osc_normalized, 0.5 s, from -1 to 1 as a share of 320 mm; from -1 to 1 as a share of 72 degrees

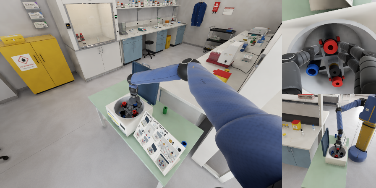R 890 -102 187, 1 0 -100, -31 95 -1, 51, tips 0 -38 177, 15 36 178, -15 36 178. Base. Head -11 40. Camera 144 -20 1024, 75 -15 -65, -19 -98 0

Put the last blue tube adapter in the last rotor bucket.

[-0.064, -0.254, 0.218, 0.030, 0.010, -0.025, 0.31, 0.000, 0.000, 0.000, 0.000, 0.000, 0.000, 0.000, 0.000, 0.000, 0.000, 0.000, 0.000, 0.000, 0.000]
